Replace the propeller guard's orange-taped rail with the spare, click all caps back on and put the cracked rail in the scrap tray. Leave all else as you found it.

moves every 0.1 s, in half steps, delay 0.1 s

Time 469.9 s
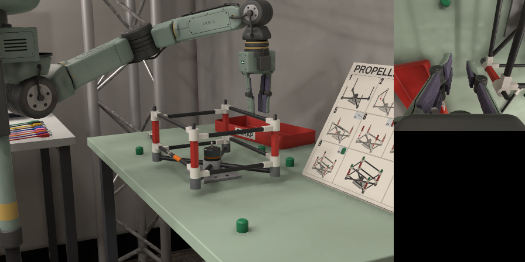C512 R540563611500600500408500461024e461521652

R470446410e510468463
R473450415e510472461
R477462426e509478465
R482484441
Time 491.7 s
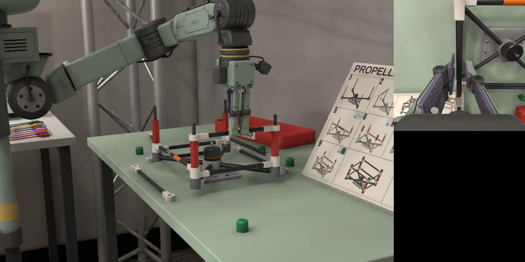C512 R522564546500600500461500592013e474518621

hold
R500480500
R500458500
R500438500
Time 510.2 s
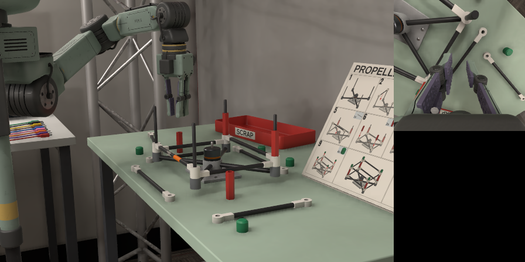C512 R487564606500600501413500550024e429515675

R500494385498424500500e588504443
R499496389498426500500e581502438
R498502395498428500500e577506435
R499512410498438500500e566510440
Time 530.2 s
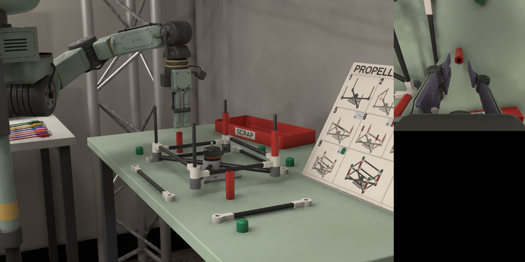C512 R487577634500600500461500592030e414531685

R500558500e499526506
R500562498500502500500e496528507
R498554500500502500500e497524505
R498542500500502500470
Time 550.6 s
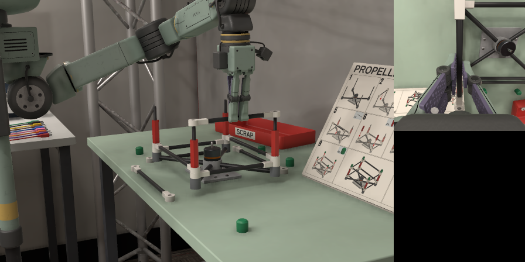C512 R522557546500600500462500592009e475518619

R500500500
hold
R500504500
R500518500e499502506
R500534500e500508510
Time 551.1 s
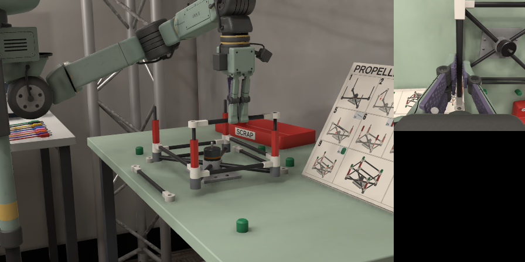C512 R522557546500600500461500592009e475519619

R500536500
R500530500
R500516500
hold
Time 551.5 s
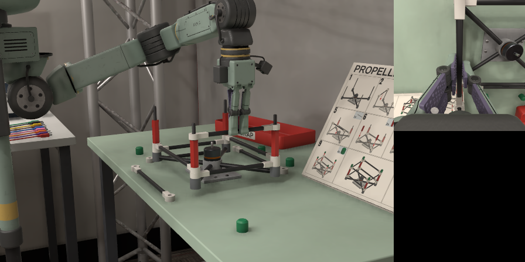C512 R522564546500600500461500592009e476521621

hold
R500500500500500500512
hold
hold
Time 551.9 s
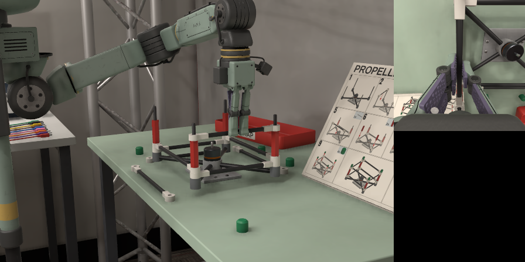C512 R522564546500600500461500592010e476521621

hold
hold
hold
R500488500
R500468500
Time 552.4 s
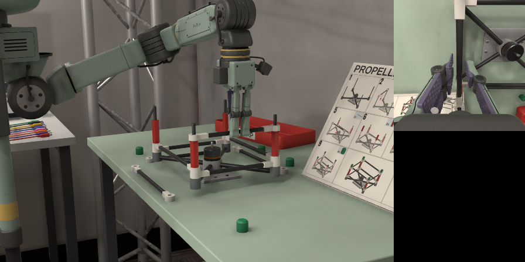C512 R522564546500600500461500592021e476521621

R497454503500500500503
R496452509
R490468527e488482520
R483494543e482490547
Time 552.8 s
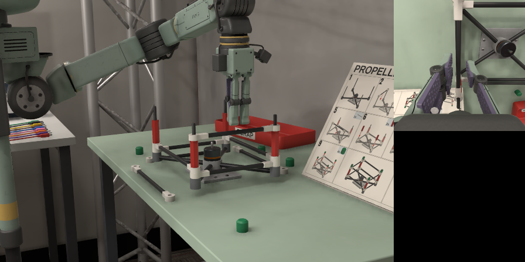C512 R522556547500600500461500592024e475518620

R472518566e476502573
R463532586e470514594
R458538599e462520602
R457540603e453522604
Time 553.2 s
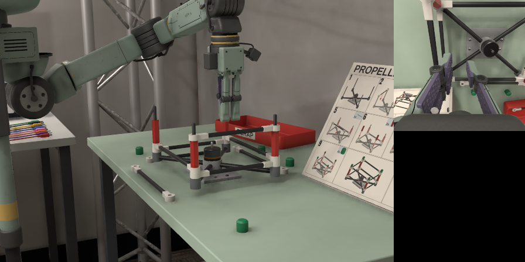C512 R516558559500600500462500592024e470518634

R458540601e448526597
R458538601e441528594
R455540603e436530591
R455540605e428530587
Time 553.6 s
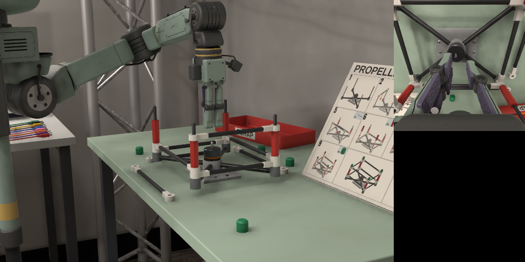C512 R507567580500600500461500592024e459523655

R455540605e423532582
R457540603e421534573
R461536596e423534563
R462534590e423532555
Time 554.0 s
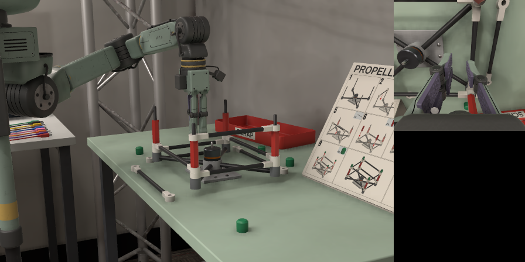C512 R498575602500600500462501592024e443530672

R468536575e434526541
R476540554502498500500e451524528
R487542532
R495538515
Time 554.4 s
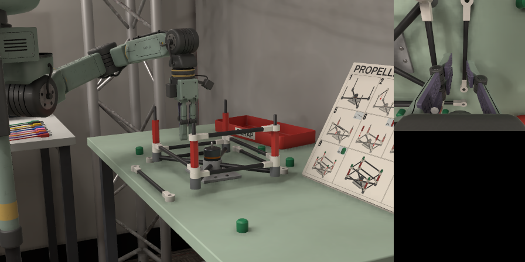C512 R492582617500600500461500592024e429536681

R499530504
hold
hold
hold
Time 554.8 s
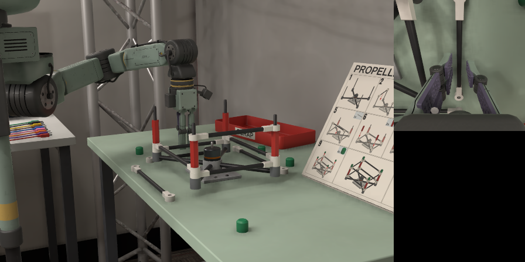C512 R491588619500600500461500592024e428540683

R500516500
R500532500
R500536500
R498528498500502500476
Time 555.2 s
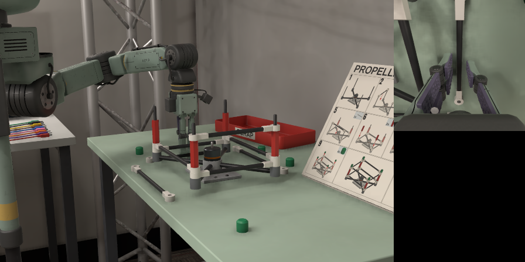C512 R491592619500600500461500592024e428542683

R498518500
R500508500
hold
hold
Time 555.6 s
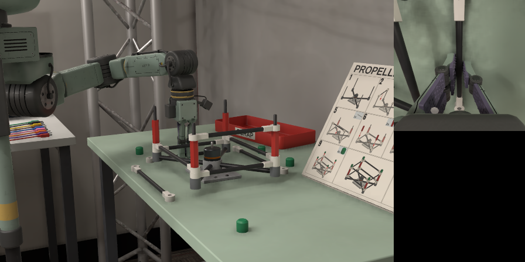C512 R491596619500600500462500592010e428544683

hold
hold
hold
R500480500e498484500
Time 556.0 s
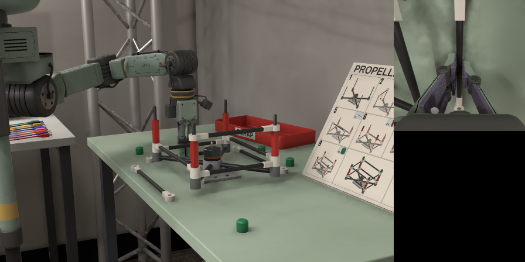C512 R491596619500600500462500592009e428544683

R500456500e498470498
R500426500e499458496
R500404500e500446492
R500392500e491414486
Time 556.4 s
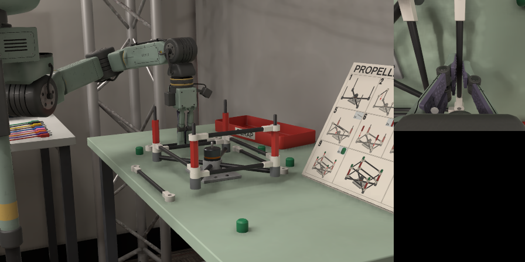C512 R491585619500600500462500592009e428539683

R500392498e492414482
R504400489e503432478
R509408477e518450475
R517426459e534454466
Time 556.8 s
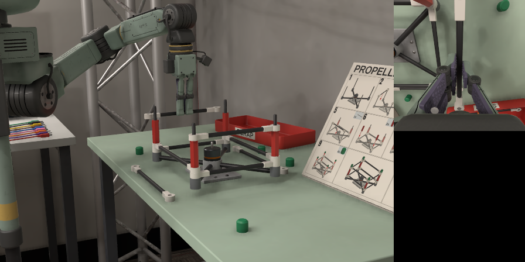C512 R491563618500600500461500592009e427523679

R522436445e543458460
R521456447e540468464
R517472459e531478472
R511492476
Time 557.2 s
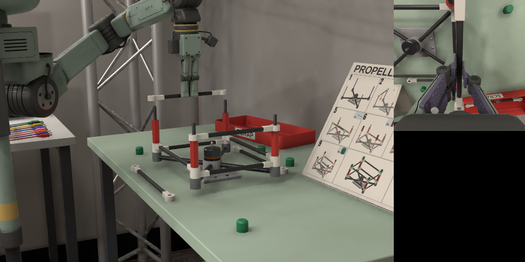C512 R495551608500600501462499592009e435515671

R504506489
R503510497
hold
R500500500
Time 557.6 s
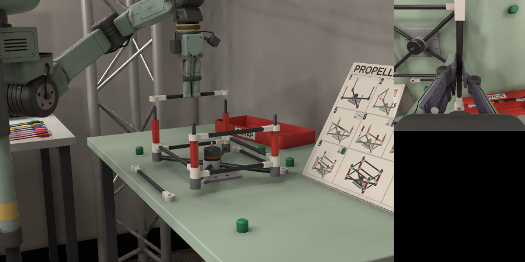C512 R496552605500600500461500592009e437514669

hold
R500502500
R500510500500498500500
R502520502
R502524502
R500522500
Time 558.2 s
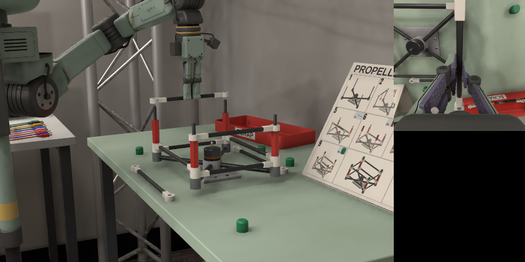C512 R497554606500600500461500592009e437515670

R500514500
hold
hold
hold
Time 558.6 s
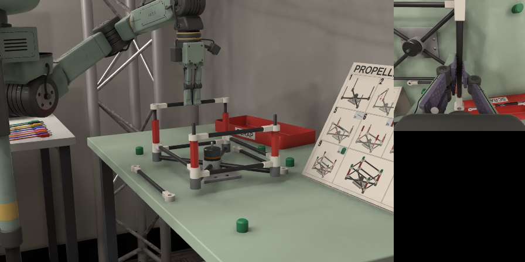C512 R497557606500600500461500592009e438517671

R500518500e497504503
R500536500e496512507
R500538500e498516508
R500528500e501514506
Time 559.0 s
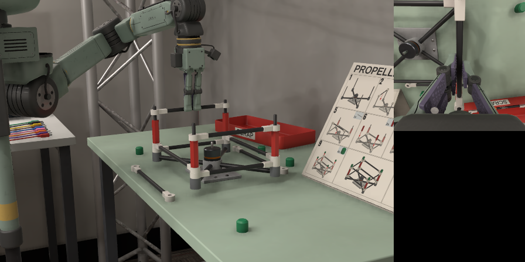C512 R497561606500600500461500592009e437518671

R500514500e499508506
R500506500e500502502
hold
hold
R500500500500500500512
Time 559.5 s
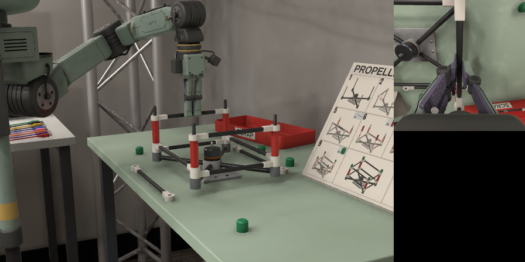C512 R497564606500600500461500592009e438519672

hold
hold
hold
hold
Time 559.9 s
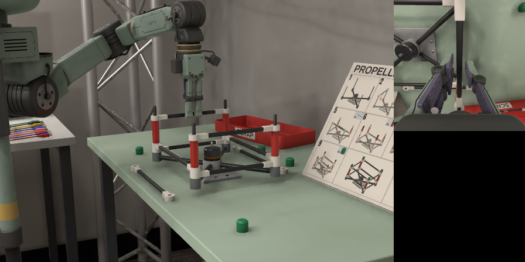C512 R497564606500600500461500592021e438519672

hold
R500490500
R500470500
R497450495500496500503
R493442486500488500500e495464485
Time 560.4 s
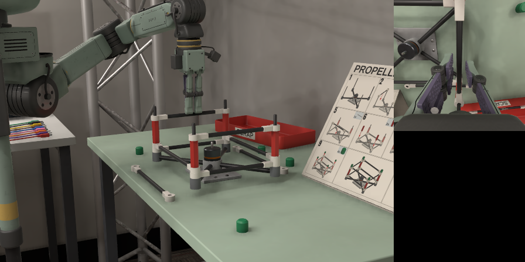C512 R497560606500600500461500592021e438519672

R485458472500472500500e496458481
R477492454500456500500e500466482
R468524438500440500500e517494485
R459544422500424500500e538520486
